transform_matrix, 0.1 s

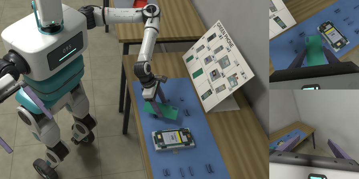R 387 -386 424, 87 -4 -49, -15 -97 -19, 128. L 558 187 78, 47 16 -87, 32 -95 -1, 77. Base. Camera 814 -580 1102, -32 57 -75, 82 57 9
right matrix: 0.464 -0.149 0.873 0.387 -0.237 -0.971 -0.039 -0.386 0.854 -0.189 -0.485 0.424; gripper: 0.128
left matrix: 0.824 0.319 0.469 0.558 0.274 -0.948 0.162 0.187 0.496 -0.005 -0.868 0.078; gripper: 0.077
base: 0.000 0.000 0.000

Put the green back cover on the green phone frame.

right matrix: 0.464 -0.147 0.874 0.387 -0.237 -0.971 -0.038 -0.386 0.854 -0.190 -0.485 0.424
left matrix: 0.770 0.455 0.446 0.590 0.396 -0.890 0.226 0.158 0.500 0.003 -0.866 0.078; gripper: 0.074
